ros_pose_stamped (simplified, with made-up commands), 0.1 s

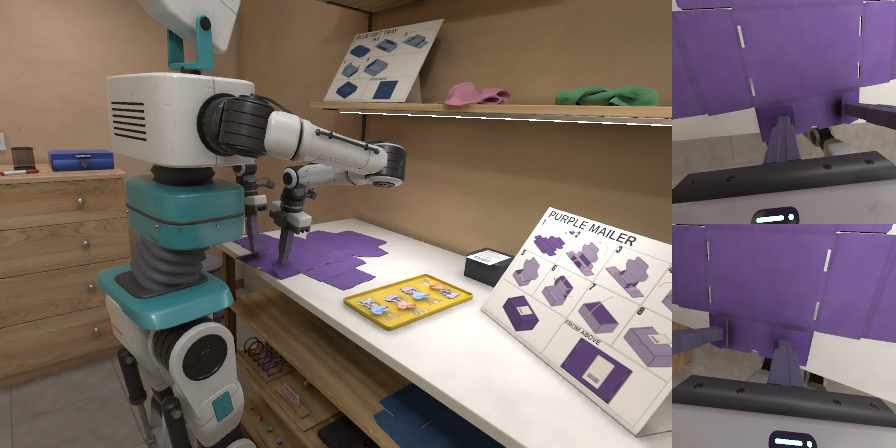R 337 10 38, 0 21 -98, 0 -98 -21, 0. L 337 150 37, 0 -21 -98, 0 -98 21, 0. Base. Camera -373 -859 459, 71 66 -26, 69 -72 5
right_pose: {position: {x: 0.3369, y: 0.0101, z: 0.0376}, orientation: {x: -0.995, y: 0.001, z: 0.001, w: 0.103}}
right_gripper: {position: 0.0000}
left_pose: {position: {x: 0.3366, y: 0.1498, z: 0.0372}, orientation: {x: 0.995, y: 0.000, z: 0.000, w: 0.103}}
left_gripper: {position: 0.0000}
base: {forward: 0.0000, left: 0.0000, turn_left: 0.000}

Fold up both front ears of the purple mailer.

right_pose: {position: {x: 0.3369, y: 0.0103, z: 0.0216}, orientation: {x: -0.995, y: 0.001, z: 0.001, w: 0.097}}
right_gripper: {position: 0.0001}
left_pose: {position: {x: 0.3366, y: 0.1497, z: 0.0213}, orientation: {x: 0.995, y: 0.000, z: 0.000, w: 0.097}}
